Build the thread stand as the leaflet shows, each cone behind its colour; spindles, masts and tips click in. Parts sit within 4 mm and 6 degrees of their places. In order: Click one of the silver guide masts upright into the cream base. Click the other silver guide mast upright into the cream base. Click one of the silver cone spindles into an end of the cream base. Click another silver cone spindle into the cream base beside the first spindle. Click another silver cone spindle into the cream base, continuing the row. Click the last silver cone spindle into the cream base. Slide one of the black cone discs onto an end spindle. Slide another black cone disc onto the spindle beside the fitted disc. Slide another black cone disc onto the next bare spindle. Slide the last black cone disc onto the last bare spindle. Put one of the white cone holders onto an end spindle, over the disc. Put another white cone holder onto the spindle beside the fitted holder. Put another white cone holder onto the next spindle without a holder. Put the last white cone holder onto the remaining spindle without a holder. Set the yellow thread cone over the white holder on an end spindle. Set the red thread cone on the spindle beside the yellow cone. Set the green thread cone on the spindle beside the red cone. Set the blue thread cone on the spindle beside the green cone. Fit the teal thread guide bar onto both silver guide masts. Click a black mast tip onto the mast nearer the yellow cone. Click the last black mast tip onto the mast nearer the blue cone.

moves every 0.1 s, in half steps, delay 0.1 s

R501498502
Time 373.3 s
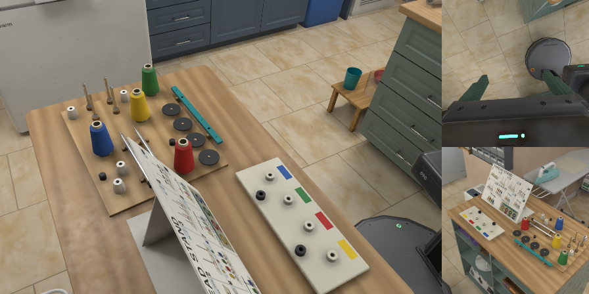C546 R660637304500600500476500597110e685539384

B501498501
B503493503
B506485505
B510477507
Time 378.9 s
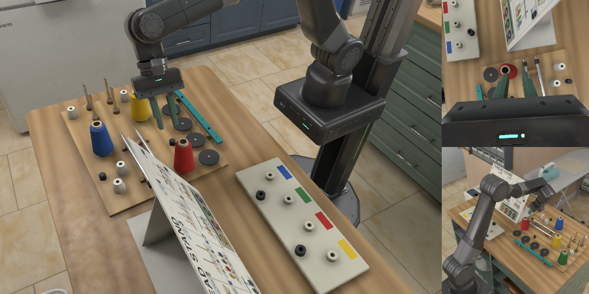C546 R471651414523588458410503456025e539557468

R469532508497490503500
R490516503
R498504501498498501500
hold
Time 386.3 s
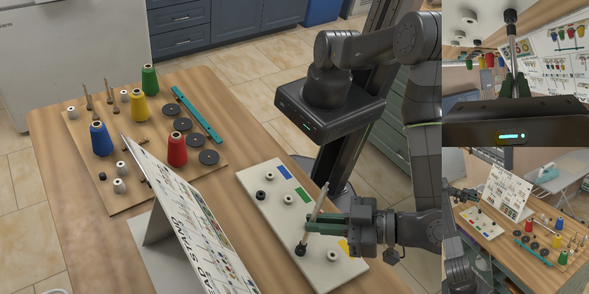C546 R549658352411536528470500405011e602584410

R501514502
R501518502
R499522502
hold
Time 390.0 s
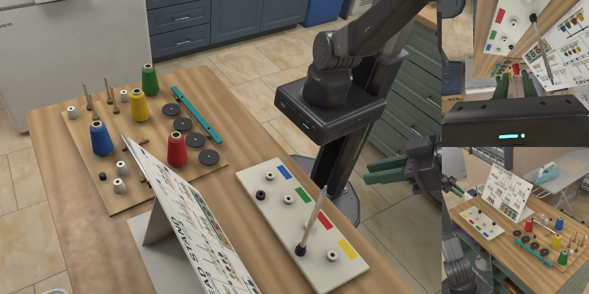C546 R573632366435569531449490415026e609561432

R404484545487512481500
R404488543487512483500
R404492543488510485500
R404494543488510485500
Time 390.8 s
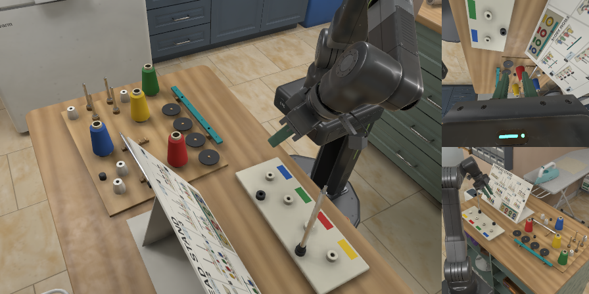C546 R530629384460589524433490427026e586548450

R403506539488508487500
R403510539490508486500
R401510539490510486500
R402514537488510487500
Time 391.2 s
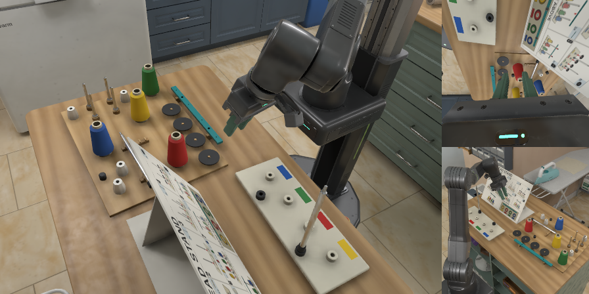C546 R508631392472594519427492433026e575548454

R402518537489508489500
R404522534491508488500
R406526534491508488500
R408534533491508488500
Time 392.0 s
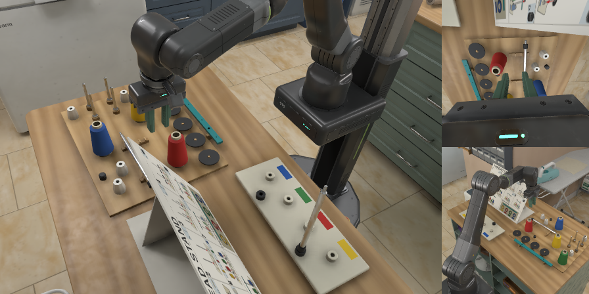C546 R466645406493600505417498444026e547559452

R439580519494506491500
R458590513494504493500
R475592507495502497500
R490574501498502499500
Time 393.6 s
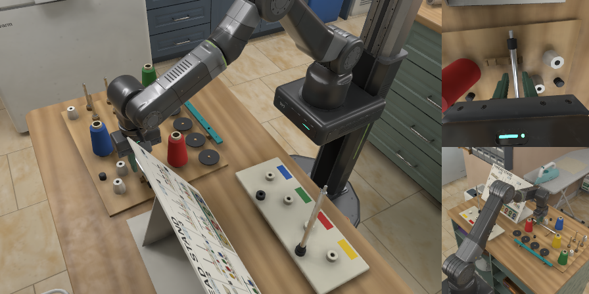C546 R454684409500600500415500448026e527579446

R502514501
R502502501
hold
hold
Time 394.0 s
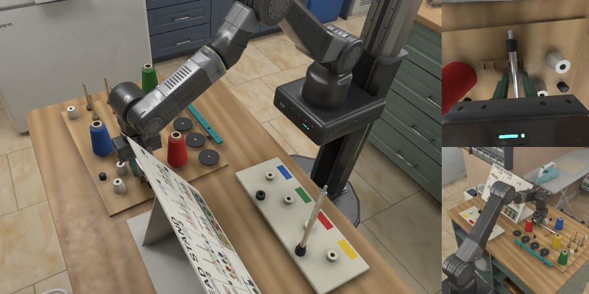C546 R454687409500600500415500448026e525581445

R501498502500500500474
hold
hold
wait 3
R501496502
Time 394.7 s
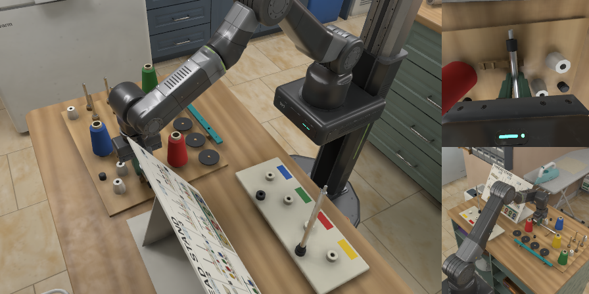C546 R454687409500600500415500448011e525581445

R501484502
R502466501
R506438500
R510416499501500502500
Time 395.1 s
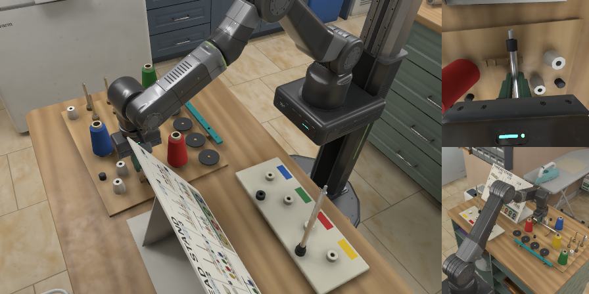C546 R454682409500600500415500448011e526579446

R516402498504498507500
R528400495509494510500
R543404490512492513500
R555414489515490519500
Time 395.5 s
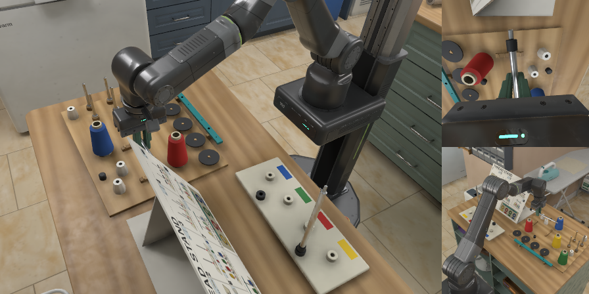C546 R459661408494600504416497445011e535569449

R565430488518488522500
R572446484519486524500
R576462483519484526500
R576472483520484528500
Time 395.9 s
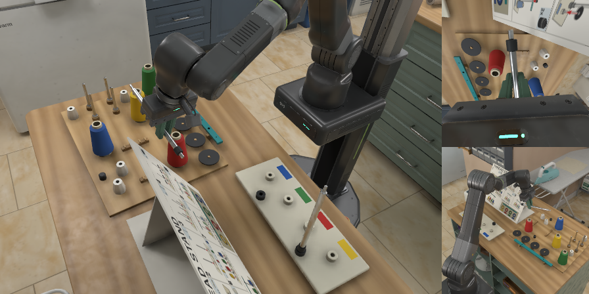C546 R473647404476596516423491437011e551558450

R574482484521486525500
R574490484521486525500
R576498483519486526500
R576500483519486526500
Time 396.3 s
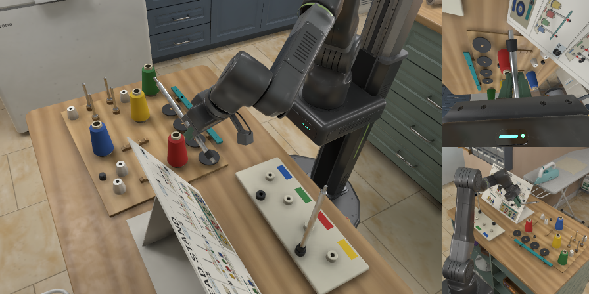C546 R490644400455585527433488427011e565553449

R576506483519486526500
R576510483519486526500
R576514483519486526500
R576516483521484525500
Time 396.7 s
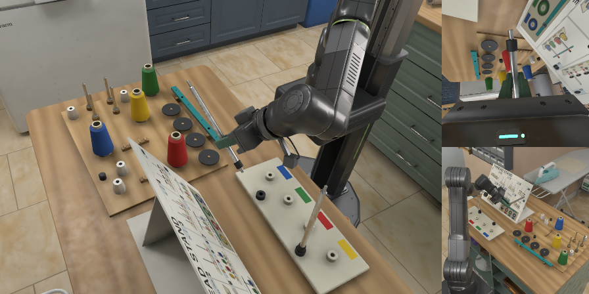C546 R507646396436569533444487418011e576553445

R576518481521484525500
R578520481519486526500
R578522481519486526500
R578526481519486526500
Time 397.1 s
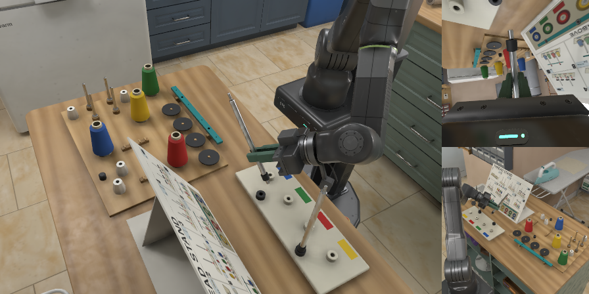C546 R524650391420549534457491410011e585557436

R576530481519486526500
R572532483519488524500
R555526487513490519500
R533520493509494512500
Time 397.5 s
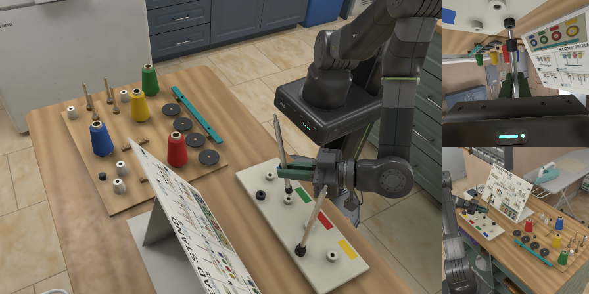C546 R540657386409528531467498406011e597567424

R514510498
R504502501
hold
hold
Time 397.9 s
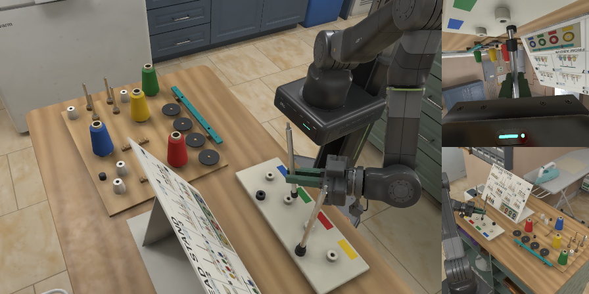C546 R543659386408524530469499405011e601571420

R485498506502498508500
R466496513504498515500
R444500522506500523500
R432502525510500530500
R447508519509500525500
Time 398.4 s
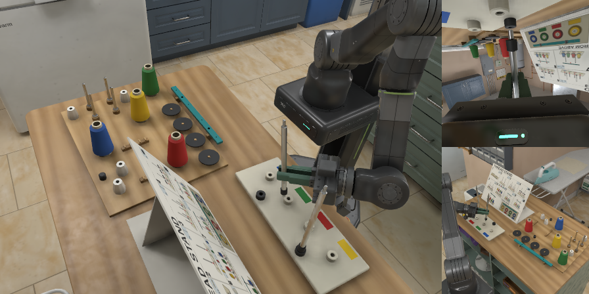C546 R536659388406513530470499405011e596574417

R470514512504500514500
R488516508502498506500
R497516505
R501516504
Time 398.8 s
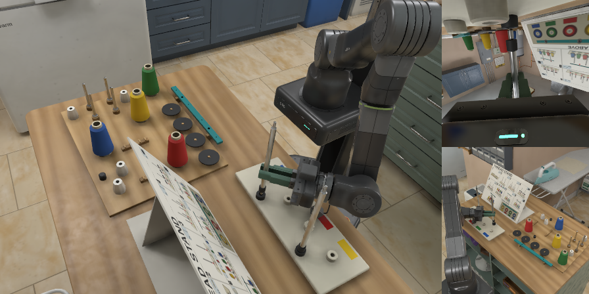C546 R528662391405500530470500405011e590581412

R501516502
R501516502
R501516502
R499522502
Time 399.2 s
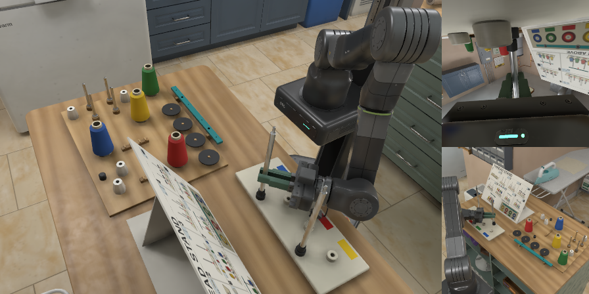C546 R528665391404499530470499404011e590583410

R499524502
R499520502499502496500
R499516504
hold
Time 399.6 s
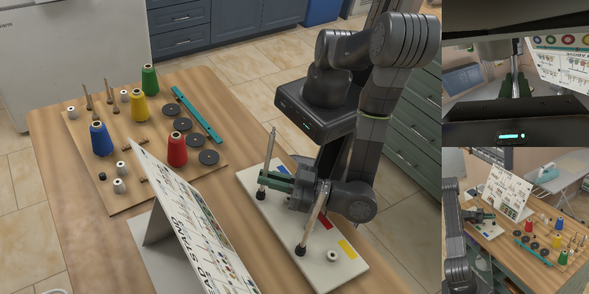C546 R528667391405498530470499405011e590585409

hold
R499508504
R499502504
R501498504
R501496504
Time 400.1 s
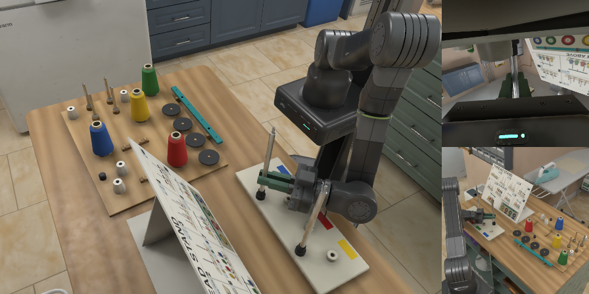C546 R528667391405499530470500405011e590585409

R501494504
hold
hold
R501496504500500500515
R501498504
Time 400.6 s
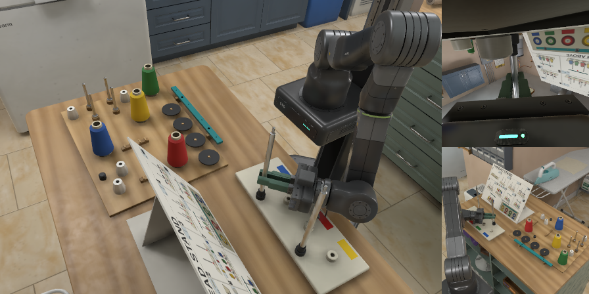C546 R528667391405500530470500405011e590584410

R501500504
hold
hold
R504500501
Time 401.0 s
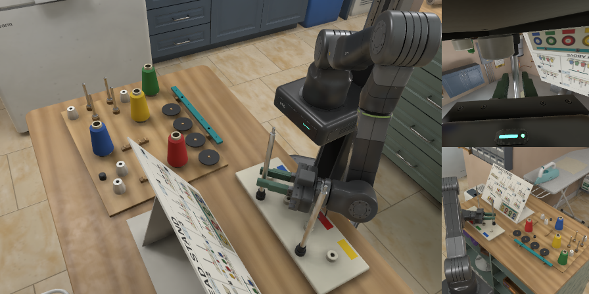C546 R528667391405500530470500405026e590584410

R516498498
R529498492
R542496487
R555490481498502499500
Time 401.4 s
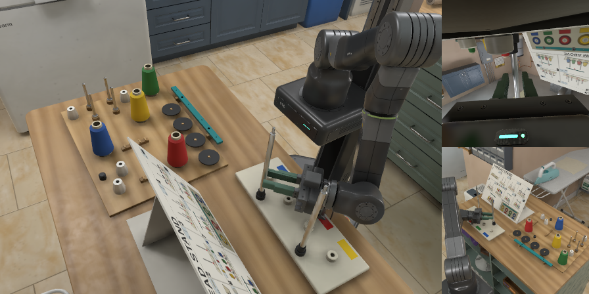C546 R533667389405500530470500405026e593584409

R571478481493504496500
R581468486487508491500
R559466511482514486500
R523470533476518482500
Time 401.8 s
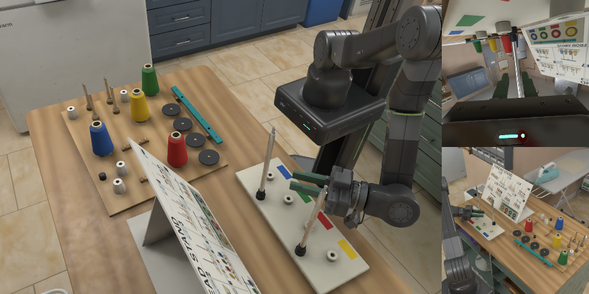C546 R548662385406507534466495406026e604581412

R493476550474520480500
R476482558474520480500
R465484561474520480500
R455486564474520480500
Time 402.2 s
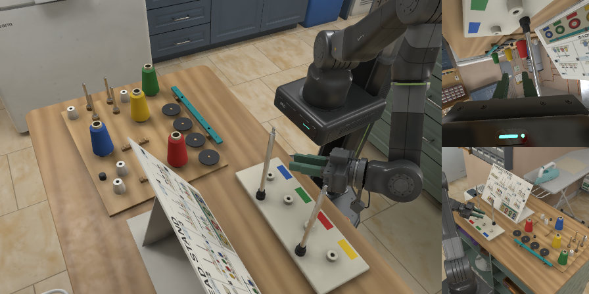C546 R546657396415528544451483415026e602569422

R448488568474518480500
R442488570474518480500
R438490571474520480500
R434492570474520480500
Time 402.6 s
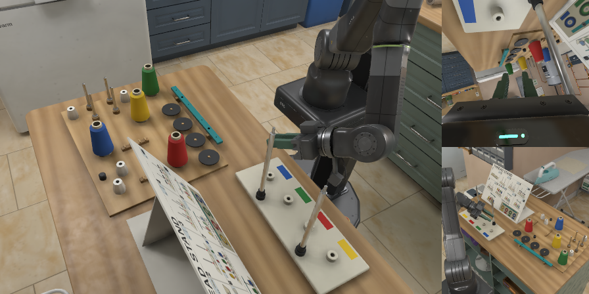C546 R535655411427549548436476427026e592556436

R430492571474518480500
R426492572474518480500
R424492570474518482500
R423494568476518482500
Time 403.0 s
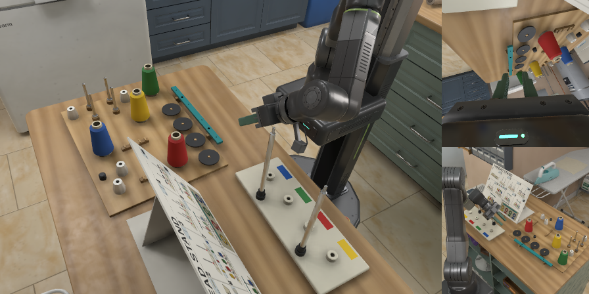C546 R519653427443569545422473443026e582547453

R421496567476518482500
R420494565476516482500
R418496564477516483500
R417496560477516483500
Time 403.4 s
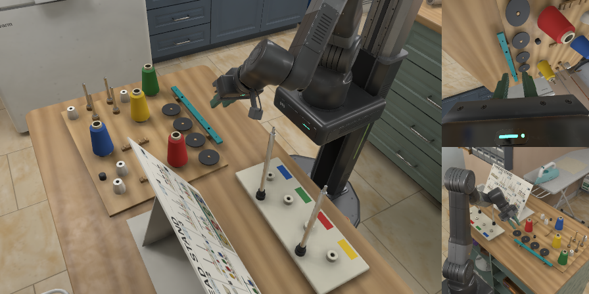C546 R501652441460584537412476459026e574543466

R414498558479516483500
R414498557479516485500
R413498555479516485500
R413498553481514484500
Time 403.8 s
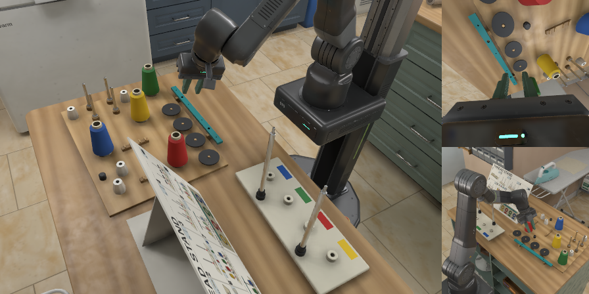C546 R482652454475593526405482474026e564544473

R410500549482514486500
R407502546482514488500
R406504542482512488500
R406504536484512488500
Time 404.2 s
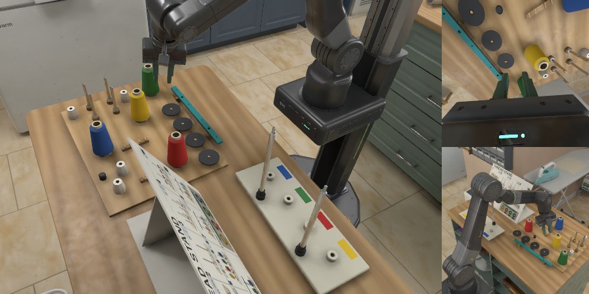C546 R461652464488598514401490487026e549549476

R405506530484512488500
R401508525487510489500
R400512515490508492500
R405514503491506496500
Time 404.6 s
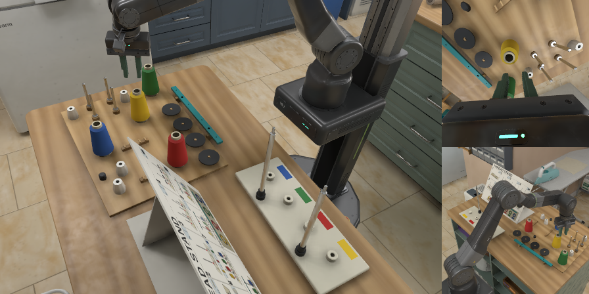C546 R439654471498600503400498496026e529560478

R426512495495504497500
R452506492
R479502493
hold
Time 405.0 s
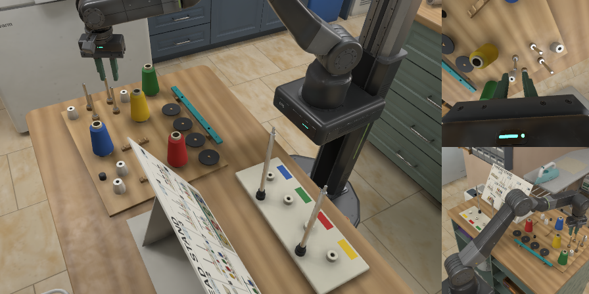C546 R425657470500600500400500498026e515574478

hold
R502498499
hold
R504506499498500501500
R505516496
